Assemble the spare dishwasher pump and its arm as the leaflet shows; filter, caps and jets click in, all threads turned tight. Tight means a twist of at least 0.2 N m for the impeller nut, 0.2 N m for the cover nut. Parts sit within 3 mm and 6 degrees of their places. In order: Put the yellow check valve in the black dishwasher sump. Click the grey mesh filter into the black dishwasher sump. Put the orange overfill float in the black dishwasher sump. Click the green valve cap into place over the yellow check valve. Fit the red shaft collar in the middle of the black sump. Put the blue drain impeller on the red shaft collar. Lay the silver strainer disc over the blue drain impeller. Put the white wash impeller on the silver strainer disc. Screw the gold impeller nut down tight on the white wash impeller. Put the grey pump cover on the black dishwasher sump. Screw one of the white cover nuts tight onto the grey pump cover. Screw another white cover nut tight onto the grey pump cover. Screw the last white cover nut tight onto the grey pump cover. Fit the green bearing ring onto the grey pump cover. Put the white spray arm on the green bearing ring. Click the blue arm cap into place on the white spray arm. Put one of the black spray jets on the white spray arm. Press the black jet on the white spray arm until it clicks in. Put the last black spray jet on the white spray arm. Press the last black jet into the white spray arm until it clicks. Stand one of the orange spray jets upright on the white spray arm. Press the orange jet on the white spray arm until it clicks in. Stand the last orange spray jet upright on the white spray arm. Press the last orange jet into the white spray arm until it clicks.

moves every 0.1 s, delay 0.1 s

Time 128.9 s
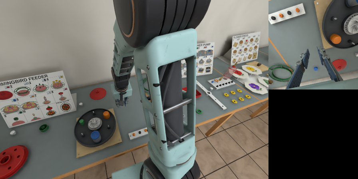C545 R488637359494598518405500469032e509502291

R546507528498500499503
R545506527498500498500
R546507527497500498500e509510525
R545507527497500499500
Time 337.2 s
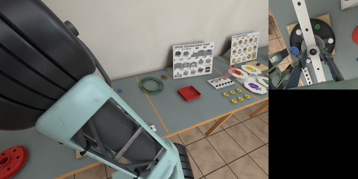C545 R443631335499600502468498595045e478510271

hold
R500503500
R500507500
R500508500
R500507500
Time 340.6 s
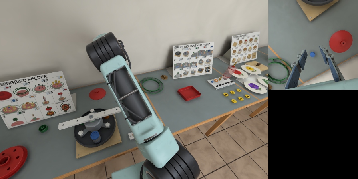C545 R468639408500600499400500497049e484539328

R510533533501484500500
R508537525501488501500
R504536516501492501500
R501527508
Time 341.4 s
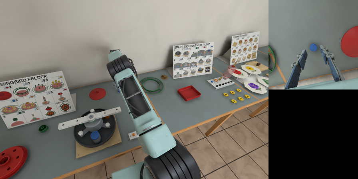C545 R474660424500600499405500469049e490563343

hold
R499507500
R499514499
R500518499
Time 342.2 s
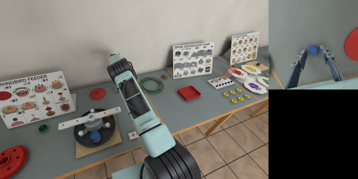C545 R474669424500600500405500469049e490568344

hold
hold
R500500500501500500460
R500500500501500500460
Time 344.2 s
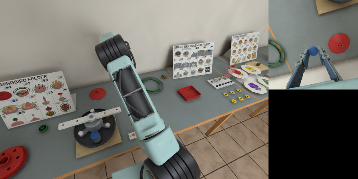C545 R469631413499600501405500469031e487538329

R494483486
R497493493
hold
hold
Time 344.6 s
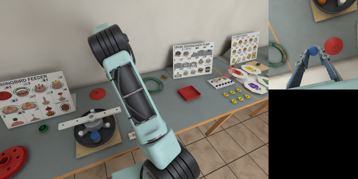C545 R466623406500600501405500469031e487531323

R500500500
hold
B498501500
B492506500
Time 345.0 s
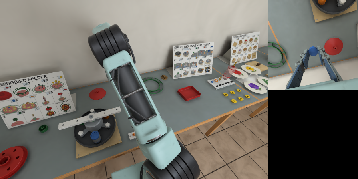C545 R466623406500600500405500469031e487531323

B482512501
B472519501
B465524502
B459528502
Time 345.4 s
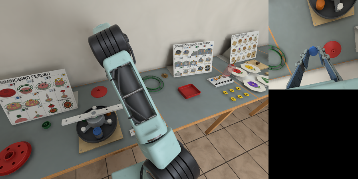C545 R466623406500600500405500469031e487532323

B454532502
B451533502
B450534502
B450534502
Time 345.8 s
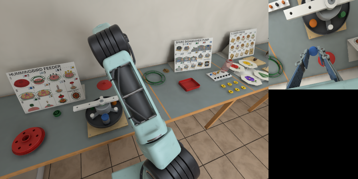C545 R466623406500600500405500469031e487531323

B454532502
B458529502
B464525502
B472519501
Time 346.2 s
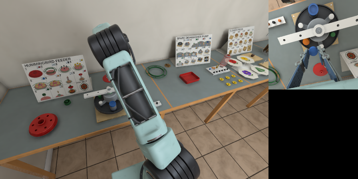C545 R466623406500600500405500469031e487531323

B480514501
B489508501
hold
hold
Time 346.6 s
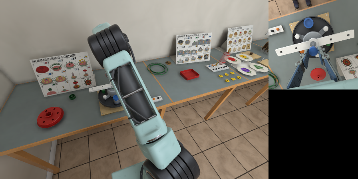C545 R466622406500600501405500469031e487531324

hold
hold
hold
R499496494500501500500
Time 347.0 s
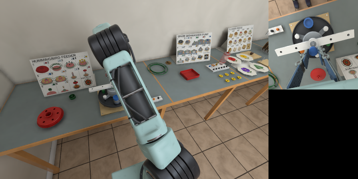C545 R466623406500600500405500469031e487531323

R499494488
R499501488
R499510493
R499510498499501499500
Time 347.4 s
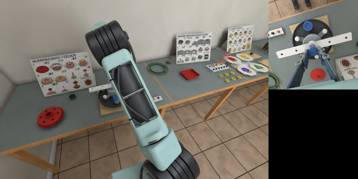C545 R466622403499600501405500470031e487528321

hold
R500499500500500500500
hold
R500501500
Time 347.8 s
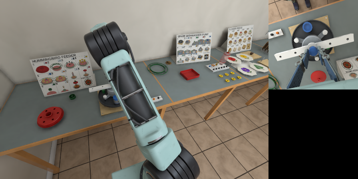C545 R465624402500600500404500470031e486529321

R501503500
R503505501
R503506501
R501506501
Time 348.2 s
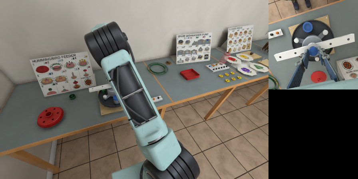C545 R466625402500600500404500470031e486529321

R499506500
R499506500
R500504500
hold
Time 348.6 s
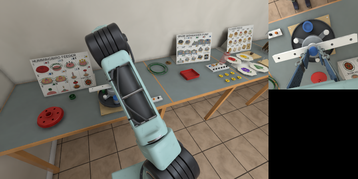C545 R466628402500600500404500470031e486530322

hold
hold
R500500500
R500502500
R500504500
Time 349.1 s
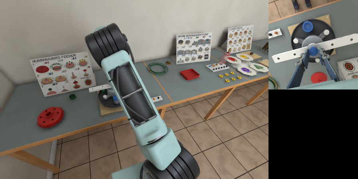C545 R466628402500600500404500470031e486530322

R500506500
R500508500
R500509500
hold
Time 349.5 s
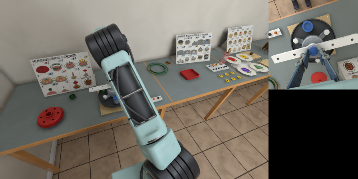C545 R466629403500600500404500470031e485531322

R500507499
R500504500
R500501500
R500499500
R500497499
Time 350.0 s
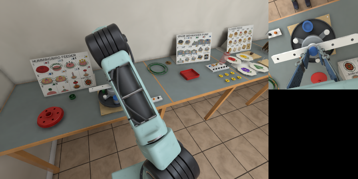C545 R466629402500600500404500470031e486530322

hold
hold
R500498500
R500500500500500500510
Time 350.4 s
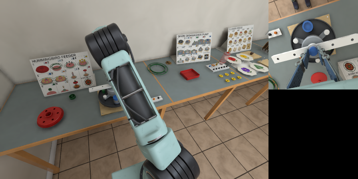C545 R466629402500600500404500470031e486530321

hold
hold
hold
R500499499
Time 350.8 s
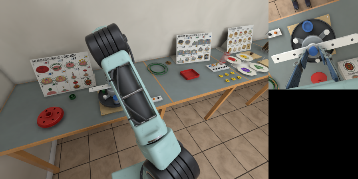C545 R466629402500600500404500470041e486530322

R500492499
R502484500500501500500
R511478500500504500500
R521477500500509500500
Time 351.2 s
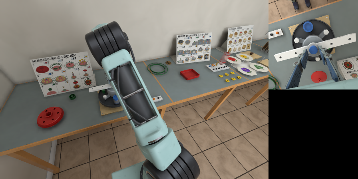C545 R467625402500600500404500472041e486529321

R532484500500514500500
R538494499500517500500
R541501500500518500500
R541504500500517500497
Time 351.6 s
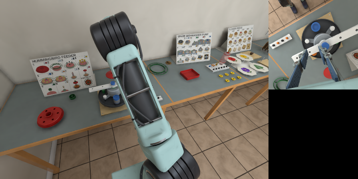C545 R481619402500600501400500493041e491524318

R542506500499518500500
R542506500500518500500e508498502
R542506500500518499500
R541506499500518499500
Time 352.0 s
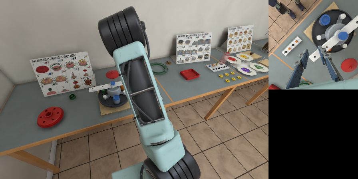C545 R500622401500600500402499521038e496521319

R541507499500517500500
R542507500500518500497
R542508500500518500500
R541509500500518499497
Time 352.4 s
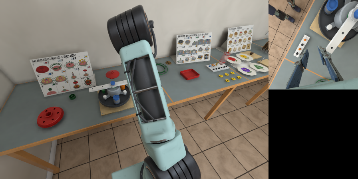C545 R518624401500600500411499546035e501521321

R542512499500518499500
R541515499500517500500
R541520500500517500500
R540526500500517499500
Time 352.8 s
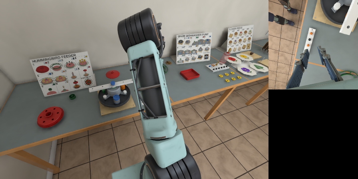C545 R536630400499600500427500568034e507523325

R536534499500516499500e508518519
R529538499501513500497e507520519
R521541500501509500500
R513541500500505500500
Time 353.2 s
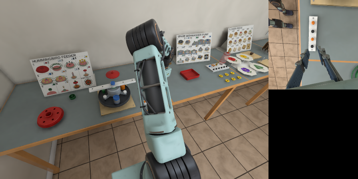C545 R551646400500600500444500583031e511531333

R506531500500503499500
R502520499501501499500
R500509499
hold
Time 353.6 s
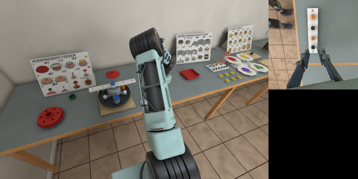C545 R553658399500600500447500584031e514538339

hold
hold
hold
R500506501
R500513501499500500500
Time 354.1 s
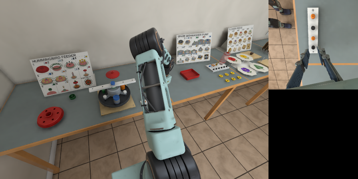C545 R554658400500600501446500584031e514538339

R500517501
R500518500
R500516500
R501512500
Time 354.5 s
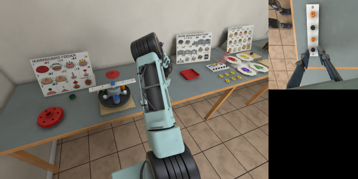C545 R553666400500600500446500584031e514543341

R500506500
R500502500
hold
R500500500500501501469
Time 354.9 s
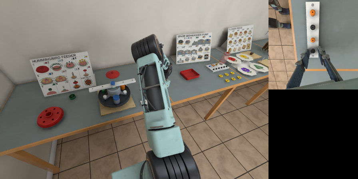C545 R554668400500600500446500584031e515544342

hold
R500500500500500500500
hold
hold
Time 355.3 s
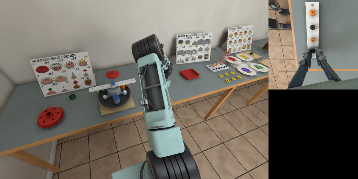C545 R554668400500600500447500585015e515544342

hold
R500495500
R500487500
R498474500
